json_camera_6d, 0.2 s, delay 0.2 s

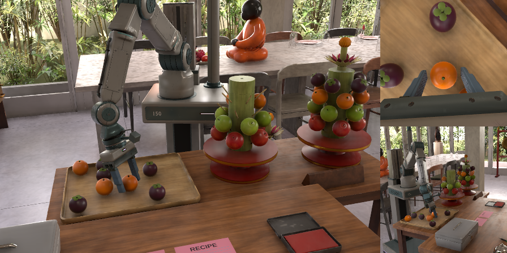R -186 171 1107, 27 93 23, -45 34 -83, 67. Base. Camera 590, -2 -93 -37
{"arm": {"position": [-0.186, 0.171, 1.107], "rotation": [0.850, -0.117, -0.513, -0.453, 0.335, -0.826], "gripper": 0.067}, "base": [0.000, 0.000, 0.000]}

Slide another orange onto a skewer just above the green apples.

{"arm": {"position": [-0.186, 0.172, 1.107], "rotation": [0.850, -0.117, -0.514, -0.453, 0.334, -0.826], "gripper": 0.045}, "base": [0.000, 0.000, 0.000]}
